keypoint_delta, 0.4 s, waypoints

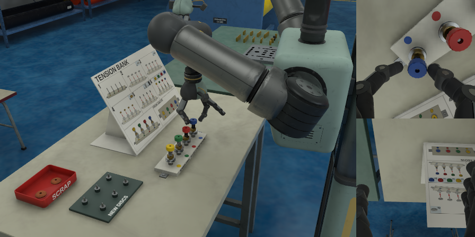R 18 397 1494, 0 100 0, -30 0 -95, 126, tips 0 -75 145, 23 74 147, 0 74 147, -23 74 147. L 50 615 1183, 3 100 1, -93 3 -36, 33, tips 0 26 145, 23 -102 129, 0 -25 146, -23 -102 129. Base. Camera 701, 0 46 89, 100 1 0

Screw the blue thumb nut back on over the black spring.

R500500500499500500499500500 L502501498528500468461500540t500500500i500500501m500500500r500500500 B500500500
